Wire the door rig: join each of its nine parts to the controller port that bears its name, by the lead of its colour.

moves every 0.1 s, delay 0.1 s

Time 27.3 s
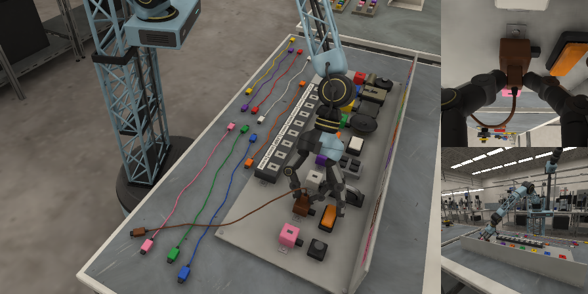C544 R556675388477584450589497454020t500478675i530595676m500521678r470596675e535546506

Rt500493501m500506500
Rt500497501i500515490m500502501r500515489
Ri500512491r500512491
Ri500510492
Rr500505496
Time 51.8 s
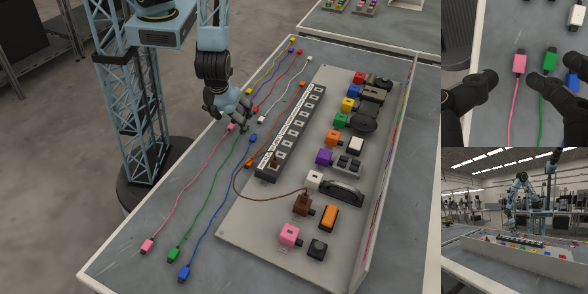C544 R504677471514593535592500462034t500468676i530566678m500525678r470567678e490508497

R508512505500505501500t500505499i500548482m500494498r500548481
R507514504500505501500t500502500i500524485m500501500r500523485
R504515503i500507495m500499500
R503514502500501500500t500501500i500503497m500504501e508510493
R502512501e506509494
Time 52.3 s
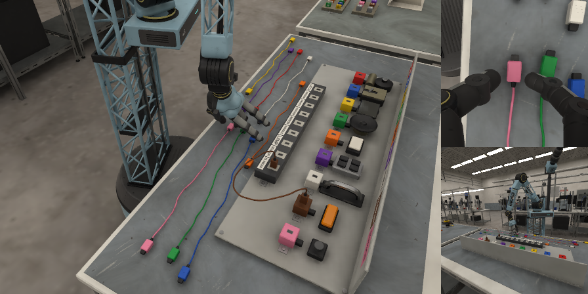C544 R507684473515593534590501456030t500470675i530624657m500523677r470624658e493512495

R501509501
R500507500t500501500
R500504500
R500502500m500502501
hold
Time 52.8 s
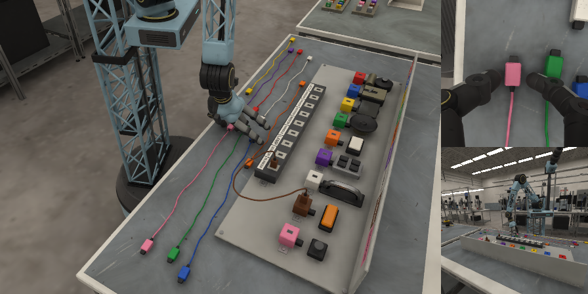C544 R507687473516593534589501455030t500471675i530624657m500525678r470625657e495515492

Rt500501501
hold
Rm500499501
Rt500504500m500495500
Rt500505500
Rt500506500m500494500
Rt500505500m500495500
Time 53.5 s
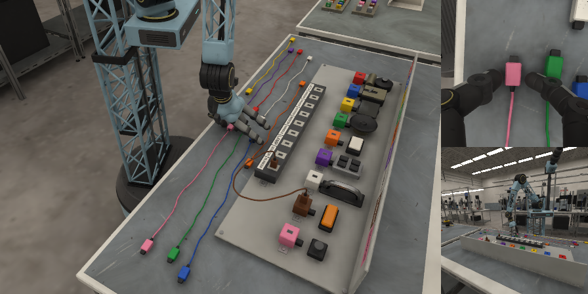C544 R507687473516593534589501455027t500473676i530624657m500523678r470625657e495515492

Rt500506500m500495500
Rt500506500m500495500
Rt500506500m500498500
Rt500505498i500499501m500493497r500499501
Rt500509496i500496504m500486494r500493506
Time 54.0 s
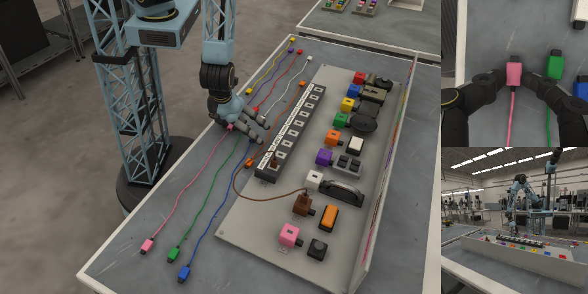C544 R507687474515593534589502455017t500478677i530624657m500518679r470625657e495515493

Rt500512494i500493506m500480491
Ri500492506r500492506
Rt500513495i500492506r500492506
Ri500492506r500492506
Ri500492505r500492505
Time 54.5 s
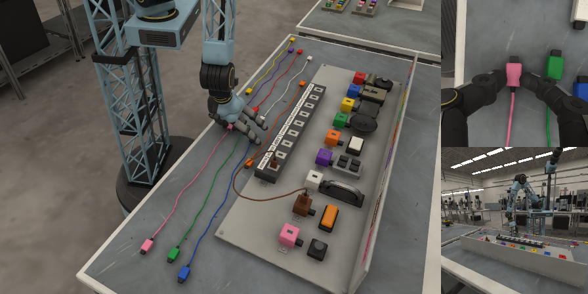C544 R507687474515593534589502455014t500479675i530616663m500516677r470616664e495515492

Ri500492505r500492505
Ri500492505r500492505
Rt500512496i500492505r500492505
Ri500492504r500492505
Ri500491504r500492505
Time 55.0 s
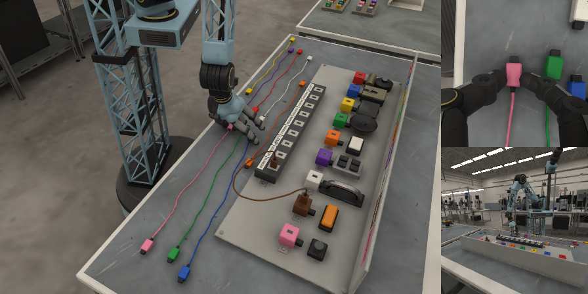C544 R507687473516593534589501455014t500479675i530603672m500516677r470607670e495515492

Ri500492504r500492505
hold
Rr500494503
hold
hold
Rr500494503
